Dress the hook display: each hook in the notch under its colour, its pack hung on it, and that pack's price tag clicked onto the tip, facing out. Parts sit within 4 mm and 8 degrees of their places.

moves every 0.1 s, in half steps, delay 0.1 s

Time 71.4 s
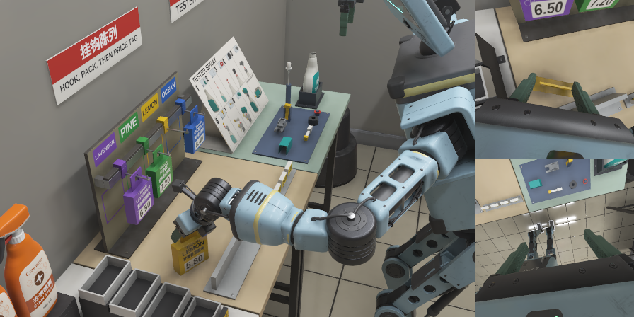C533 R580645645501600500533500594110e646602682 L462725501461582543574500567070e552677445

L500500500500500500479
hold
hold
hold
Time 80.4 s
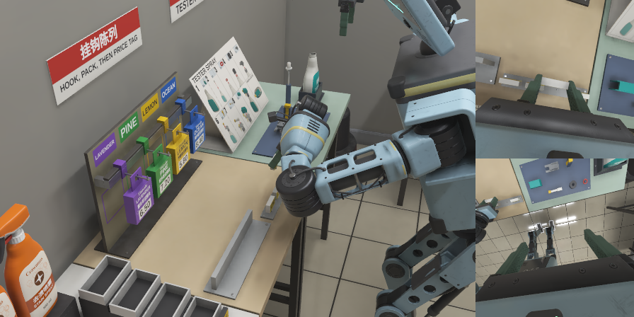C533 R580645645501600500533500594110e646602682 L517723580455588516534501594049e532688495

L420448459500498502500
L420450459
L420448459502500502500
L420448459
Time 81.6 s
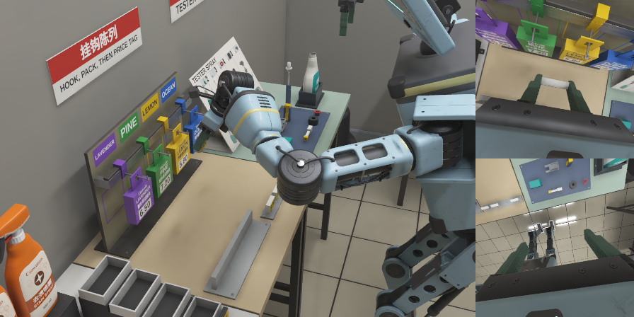C533 R580645645501600500533500594110e646602682 L467690553453587517534500594049e530668482

L427460466
L440482477500500502500
L459508489
L476518499
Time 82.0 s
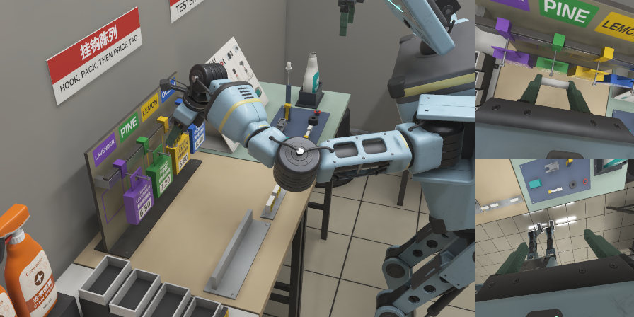C533 R580645645501600500533500594110e646602682 L451682545453586517534500594049e528663486

L490514501
L498506502
hold
hold
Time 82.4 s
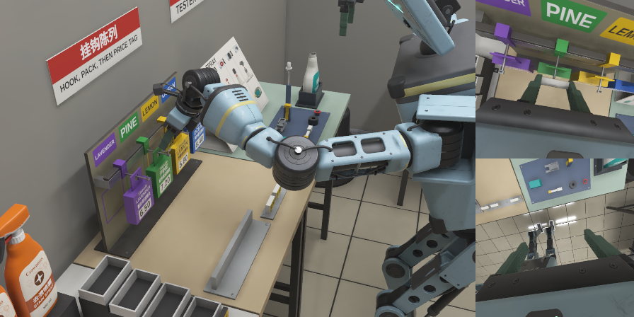C533 R580645645501600500533500594110e646602682 L448685545452586517534501594049e528663487

L500502502502500502500
L500504502
L498508500
L498510500
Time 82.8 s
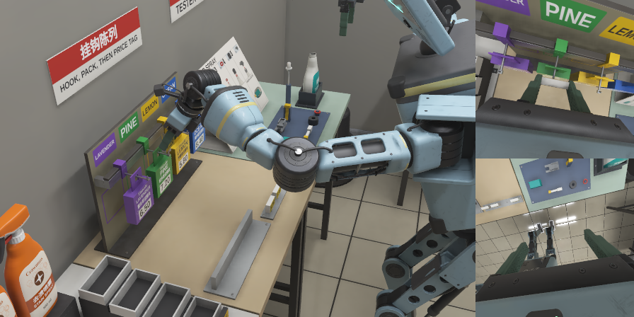C533 R580645645501600500533500594110e646602682 L448686545451585517534500594049e528664487

L500514500
L500516500
L500516500
L500516500
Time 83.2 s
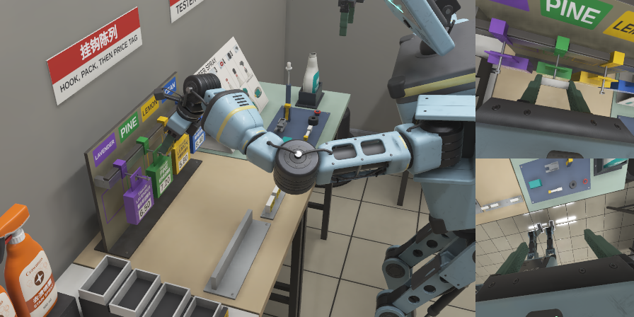C533 R580645645501600500533500594110e646602682 L447688545451585517534500594049e528665487

L498524500
L498528500
L498528502
hold
hold
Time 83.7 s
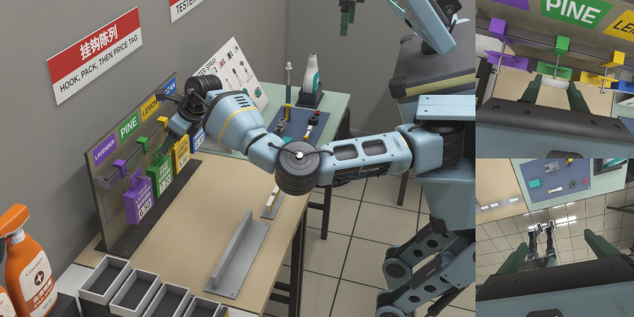C533 R581645645501600500533500594110e646602682 L448689545450585518534500594049e528666486

L498522500
L498516500
L498510500
L498506500500500498510
L498504502500500498508
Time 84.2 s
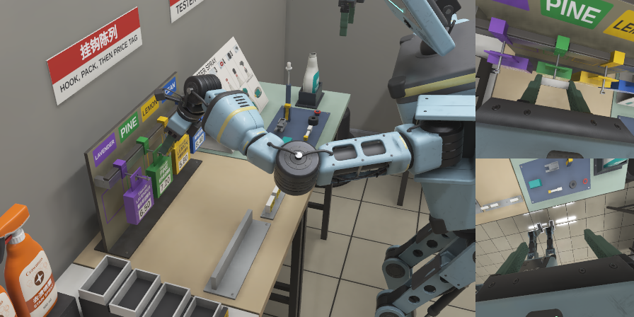C533 R581645645501600500533500594110e646602682 L448689545451585518534500594057e528666486

hold
hold
L504498498
L510488497
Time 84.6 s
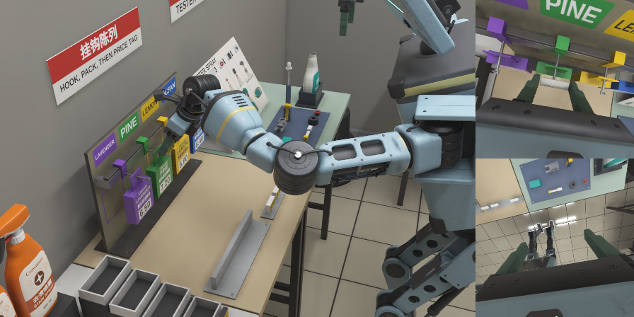C533 R580644645501600500533500594110e646602682 L447689546451585518534500594057e528666487

L519478494e502488482
L535490496e505496472
L550514500e508512467
L564538505498500498500
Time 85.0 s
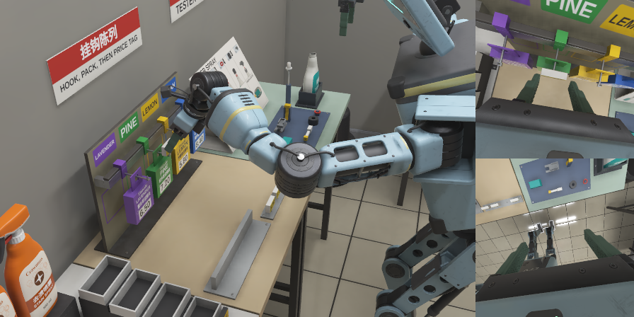C533 R580644645501600500533500594110e646602682 L453687545451585518534500594057e529665483

L576556509
L579562509
L579564509500500498500
L579562509500500496500
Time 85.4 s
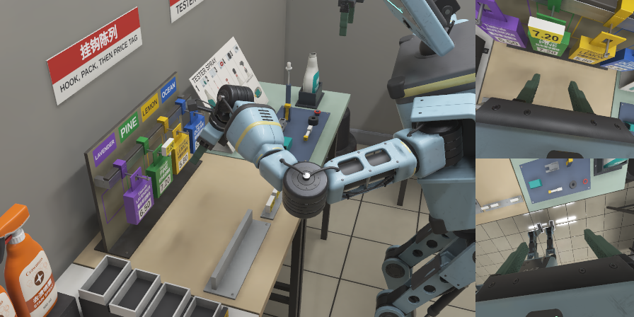C533 R580645645501600500533500594110e646603682 L470699547452586517534500594057e532672474

L579562509
L579564509498500498500e517524478
L579564509
L579562511500502496500
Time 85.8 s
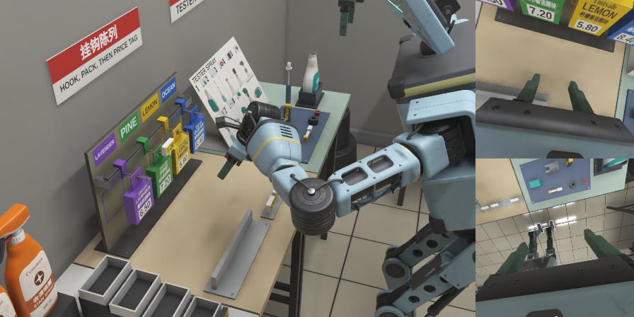C533 R580644645501600500533500594110e646602682 L487712549453587516533500594057e536679469

L579564509
L577560509498500498500
L579562511498500498500
L579562511
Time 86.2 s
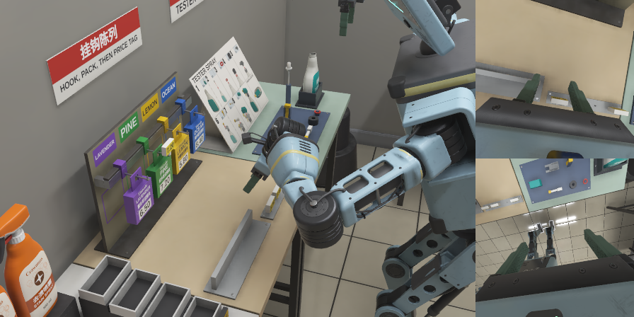C533 R580645645501600500533500594110e646602682 L507728552455588516534500594057e540688467

L576558509500500498500e512532503
L558544507
L538530504
L518514504
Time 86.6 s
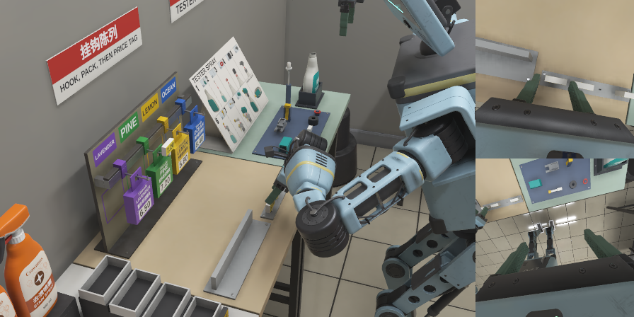C533 R580645645501600500533500594110e646602682 L519737553455588516534500594057e542693467

L506506501
hold
hold
L492512503498500500500
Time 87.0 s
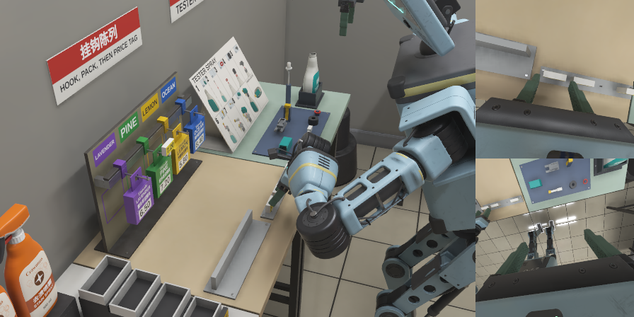C533 R580645645501600500533500594110e646602682 L521738553456588516534500594057e543695468

L485526506
L483532506
L483528504
L492518503
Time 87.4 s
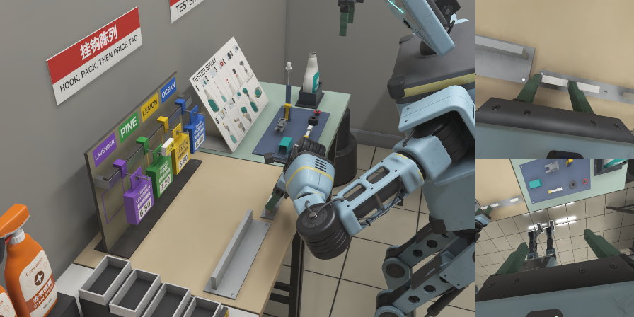C533 R580645645501600500533500594110e646602682 L518744554456588515534501594057e543696469

hold
hold
hold
L500500500500500500460
L500500500500500500460
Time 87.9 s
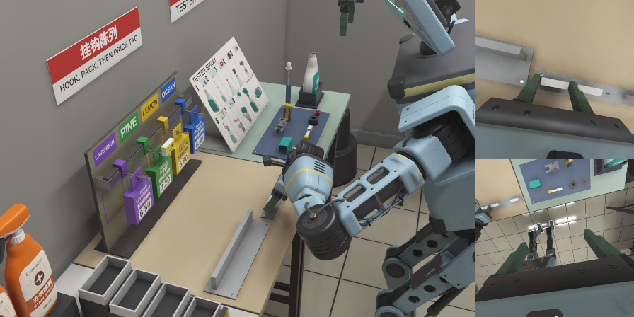C533 R580645645501600500533500594110e646602682 L517745554456588516534501594050e543697469

L500500500500500500460
L500500500500500500490
L500490500500500500490
L500474500500500500490
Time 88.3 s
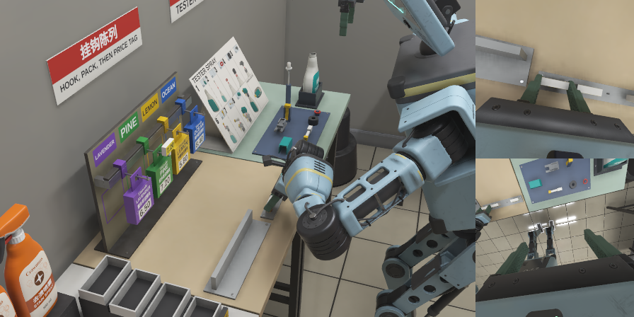C533 R580645645501600500533500594110e646602682 L517745554456588516534501594049e543697469

L498454500
L496436502e481470504
L481424506e477462509
L458420513e476462517
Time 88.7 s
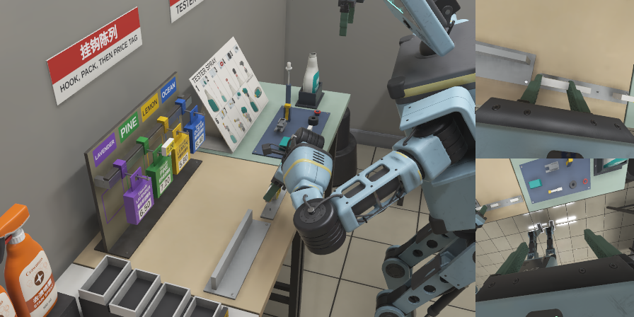C533 R580645645501600500533500594110e646603682 L516731555455588516534500594049e540691470

L441424519500500502500e475462525
L431430522
L425432524
L425434526502500502500
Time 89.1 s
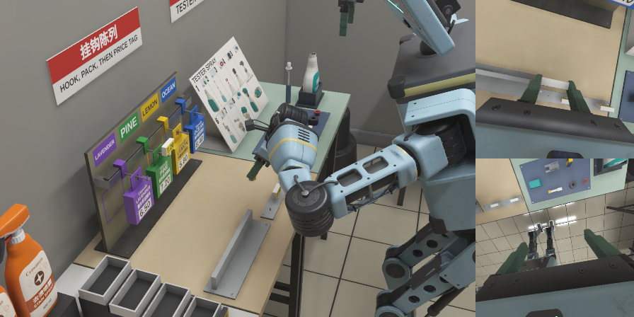C533 R580645645501600500533500594110e646602682 L503717559455588516534501594049e536685474

L425434526
L425434526
L425434526500500502500
L425434526e480454548
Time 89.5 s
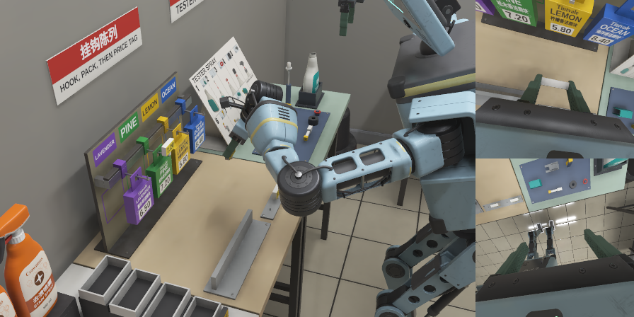C533 R580645645501600500533500594110e646602682 L484701565454587516534500594049e530676486

L425432524502500504500
L425432524
L427438524
L431448524
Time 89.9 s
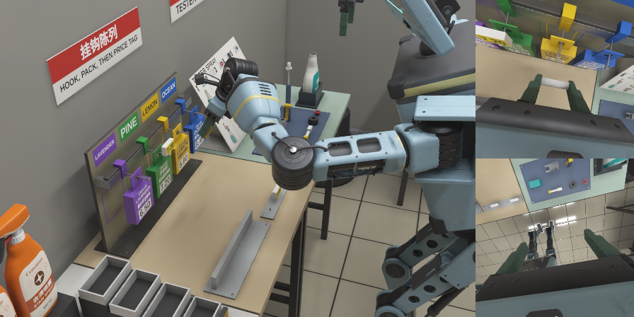C533 R580645645501600500533500594110e646603682 L468686570453587517534500594049e527666498

L443472520
L460502514502498504500
L477518507
L490514503500500502500
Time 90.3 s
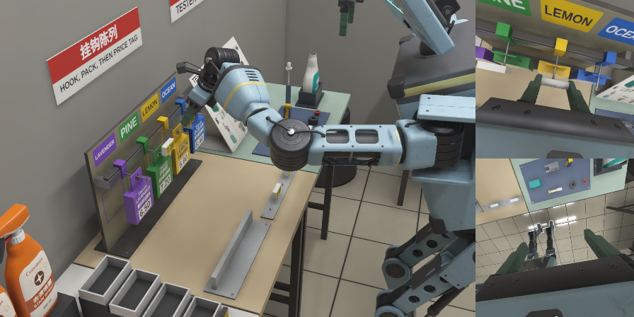C533 R580645645501600500533500594110e646603682 L458684574452586517533500594049e527663505

L496506502
hold
hold
hold
hold
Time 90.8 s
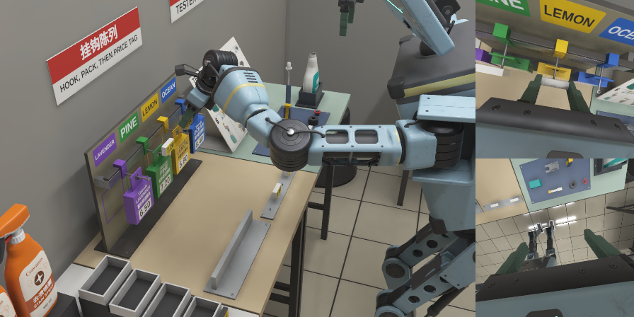C533 R580645645501600500533500594110e646603682 L458685574451586517534501594049e527663506

L500502500
L500504500
L500508500
L500512500
L500514500
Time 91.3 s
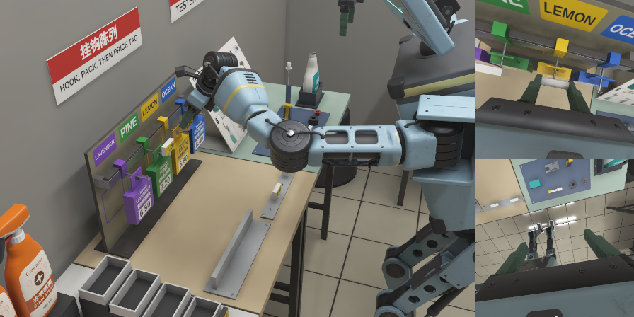C533 R580645645501600500533500594110e646603682 L458686574452586517534501594049e527664505

L498514500
L498516500
L500516500
L500520500
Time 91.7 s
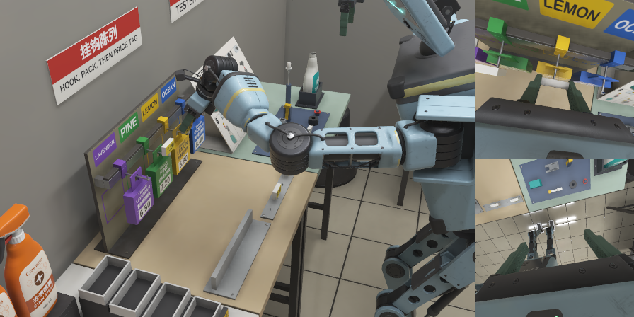C533 R581645645501600500533500594110e646603682 L457689574451585517534501594049e527665505

L500524500
L498524500
L498522500
L498522500499500494500
hold
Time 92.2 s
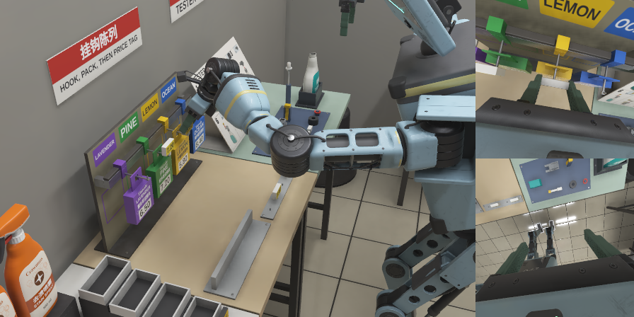C533 R581645645501600500533500594110e646603682 L458690574450585518534500594049e527666504

hold
L500516500
L500510500
L500504500e500490502
L500500500498500496510
L500500500500500498508
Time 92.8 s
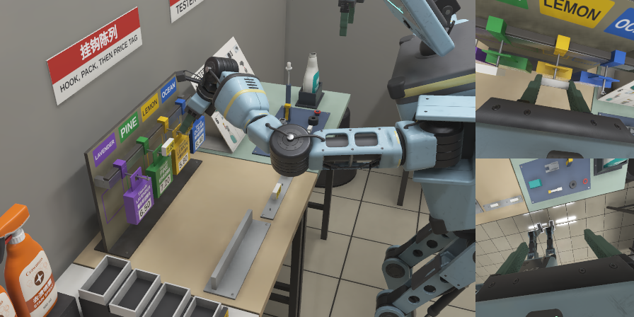C533 R580645645501600500533500594110e646603682 L458689574451585517534500594050e527665505

hold
hold
L502498498
L510486497
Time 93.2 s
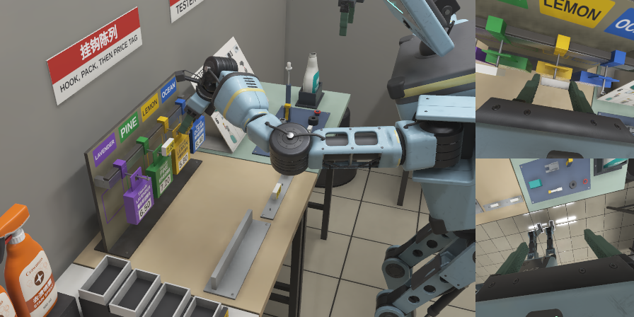C533 R580644645501600500533500594110e646603682 L458689574451586517534500594057e527665504

L521478494
L541494493
L557522492498500498500
L569550492
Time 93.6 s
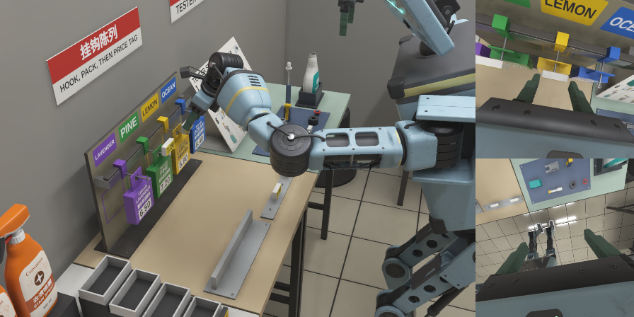C533 R580645645501600500533500594110e646603682 L463687573451586518534500594057e527665501

L579564493
L583570493500500498500e511542459
L583570493
L583570493498500496500
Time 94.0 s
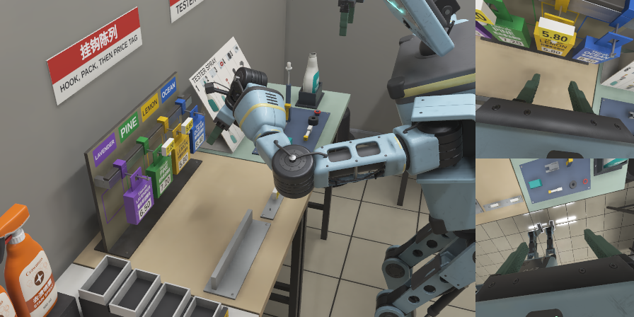C533 R580645645501600500533500594110e646603682 L479699572452586517534500594057e528674492

L585572496
L583570495
L583570493500502498500
L583570493500502496500e516536486
